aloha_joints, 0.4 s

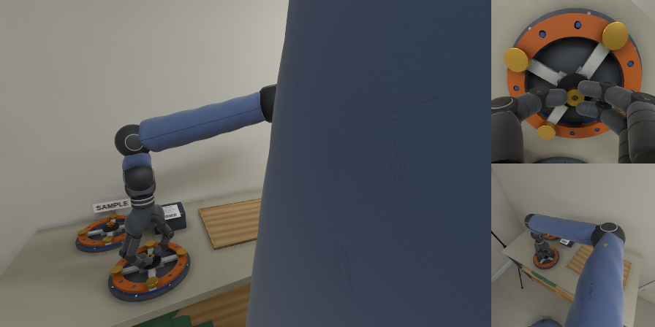R joints 85 4 -102 89 -78 -4 63, 699 171 40, 0 0 -100, -36 93 0, 11, tips 0 -19 158, 15 16 159, -15 15 159. Torso joints 822. Base. Camera 64 229 491, 82 -51 -26, -53 -85 -1
[1.492, 0.072, -1.779, 1.548, -1.360, -0.075, 1.105, 0.07, 0.000, -0.019, 0.158, 0.015, 0.016, 0.159, -0.015, 0.015, 0.159, 0.822, 0.000, 0.000, 0.000]

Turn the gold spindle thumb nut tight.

[1.487, 0.075, -1.773, 1.553, -1.363, -0.082, 1.821, 0.00, 0.000, -0.007, 0.151, 0.015, 0.006, 0.155, -0.015, 0.007, 0.155, 0.822, 0.000, 0.000, 0.000]
